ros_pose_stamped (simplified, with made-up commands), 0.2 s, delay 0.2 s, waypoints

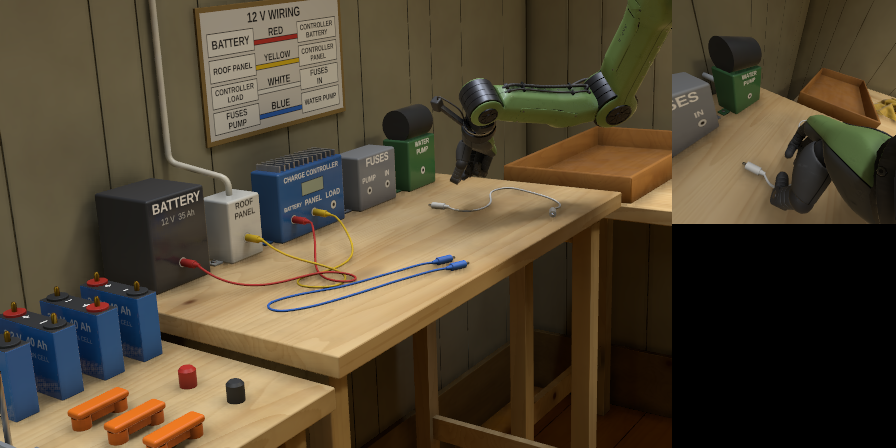R 356 -466 59, 29 -20 -94, -67 -74 -5, 12, tips 17 28 106, 17 67 108, 7 43 74, -10 40 66. Base. Camera 1055 1363 530, -22 -94 -27, -97 25 -6
pose: {position: {x: 0.3563, y: -0.4658, z: 0.0590}, orientation: {x: 0.916, y: -0.358, z: 0.175, w: 0.040}}
gripper: {position: 0.0123}
thumb: {thumb_x: 0.0172, thumb_y: 0.0277, thumb_z: 0.1064}
index: {index_x: 0.0175, index_y: 0.0668, index_z: 0.1077}
middle: {middle_x: 0.0065, middle_y: 0.0433, middle_z: 0.0739}
ring: {ring_x: -0.0099, ring_y: 0.0401, ring_z: 0.0662}
base: {forward: 0.0000, left: 0.0000, turn_left: 0.000}

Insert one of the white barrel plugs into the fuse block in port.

pose: {position: {x: 0.3734, y: -0.4865, z: 0.0350}, orientation: {x: 0.916, y: -0.358, z: 0.175, w: 0.040}}
thumb: {thumb_x: 0.0173, thumb_y: 0.0276, thumb_z: 0.1065}
index: {index_x: 0.0175, index_y: 0.0669, index_z: 0.1078}
middle: {middle_x: 0.0065, middle_y: 0.0432, middle_z: 0.0734}
ring: {ring_x: -0.0099, ring_y: 0.0404, ring_z: 0.0666}
